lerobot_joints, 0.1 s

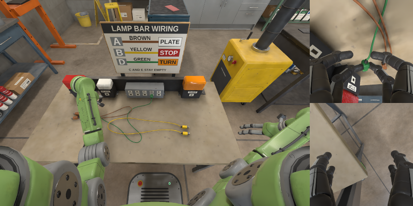R joints 57 -26 87 56 70 -152 132, 315 -512 909, 11 2 -99, -54 -84 -8, 126, tips 18 -74 147, 18 74 147, -18 74 147, -18 -74 147. L joints 17 -3 47 76 35 -129 -3, 536 387 877, 22 27 -94, -88 48 -7, 33, tips 18 25 131, 18 -24 131, -18 -1 139, -18 23 148. Torso joints 667. Base. Head 0 54. Camera 106 0 1503, 58 0 -81, 0 -100 0
{"right_j1.pos": 57.5, "right_j2.pos": -26.0, "right_j3.pos": 87.4, "right_j4.pos": 55.6, "right_j5.pos": 70.4, "right_j6.pos": -152.0, "right_j7.pos": 131.8, "right_grip.pos": 100, "right_thumb_x.pos": 18.4, "right_thumb_y.pos": -73.8, "right_thumb_z.pos": 146.7, "right_index_x.pos": 18.4, "right_index_y.pos": 73.6, "right_index_z.pos": 146.7, "right_middle_x.pos": -18.4, "right_middle_y.pos": 73.6, "right_middle_z.pos": 146.7, "right_ring_x.pos": -18.4, "right_ring_y.pos": -73.6, "right_ring_z.pos": 146.7, "left_j1.pos": 17.0, "left_j2.pos": -2.9, "left_j3.pos": 47.4, "left_j4.pos": 76.0, "left_j5.pos": 34.9, "left_j6.pos": -128.9, "left_j7.pos": -2.8, "left_grip.pos": 26, "left_thumb_x.pos": 18.4, "left_thumb_y.pos": 24.7, "left_thumb_z.pos": 130.8, "left_index_x.pos": 18.4, "left_index_y.pos": -23.9, "left_index_z.pos": 130.6, "left_middle_x.pos": -18.4, "left_middle_y.pos": -1.3, "left_middle_z.pos": 139.4, "left_ring_x.pos": -18.4, "left_ring_y.pos": 22.6, "left_ring_z.pos": 148.4, "t1.pos": 666.5, "forward.pos": 0.0, "left.pos": 0.0, "turn_left.pos": 0.0, "pan.pos": 0.0, "tilt.pos": 54.3}

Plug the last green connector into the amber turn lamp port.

{"right_j1.pos": 57.4, "right_j2.pos": -26.0, "right_j3.pos": 87.4, "right_j4.pos": 55.6, "right_j5.pos": 70.4, "right_j6.pos": -152.0, "right_j7.pos": 131.8, "right_grip.pos": 100, "right_thumb_x.pos": 18.4, "right_thumb_y.pos": -73.8, "right_thumb_z.pos": 146.7, "right_index_x.pos": 18.4, "right_index_y.pos": 73.6, "right_index_z.pos": 146.7, "right_middle_x.pos": -18.4, "right_middle_y.pos": 73.6, "right_middle_z.pos": 146.7, "right_ring_x.pos": -18.4, "right_ring_y.pos": -73.6, "right_ring_z.pos": 146.7, "left_j1.pos": 13.6, "left_j2.pos": -9.2, "left_j3.pos": 52.3, "left_j4.pos": 78.7, "left_j5.pos": 44.1, "left_j6.pos": -130.8, "left_j7.pos": -0.1, "left_grip.pos": 25, "left_thumb_x.pos": 18.4, "left_thumb_y.pos": 24.1, "left_thumb_z.pos": 130.6, "left_index_x.pos": 18.4, "left_index_y.pos": -24.1, "left_index_z.pos": 130.6, "left_middle_x.pos": -18.4, "left_middle_y.pos": 11.9, "left_middle_z.pos": 131.2, "left_ring_x.pos": -18.4, "left_ring_y.pos": 8.0, "left_ring_z.pos": 144.2, "t1.pos": 666.5, "forward.pos": 0.2, "left.pos": 0.1, "turn_left.pos": 0.0, "pan.pos": -0.1, "tilt.pos": 54.3}
